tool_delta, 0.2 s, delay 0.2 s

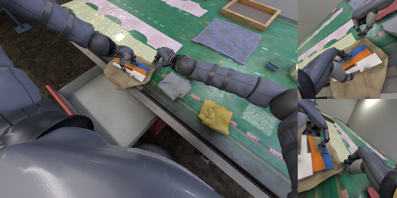R 41 470 467, -31 89 32, -22 -40 89, 0, tips 13 39 125, 25 48 125, 3 46 125, -10 43 56, -22 42 51. L -102 465 436, 2 100 -1, -50 0 -87, 50, tips 15 -14 124, 24 -79 125, 7 -80 126, -10 -41 63, -22 -40 57. Base. Head 22 62. Camera 1347, 0 88 47, 100 0 0

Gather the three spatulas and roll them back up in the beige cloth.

R500500500t503520492i496491496m502492496r500500500l500500500 L499499493500500501501t500500500i500500500m500499500r500501503l501500502
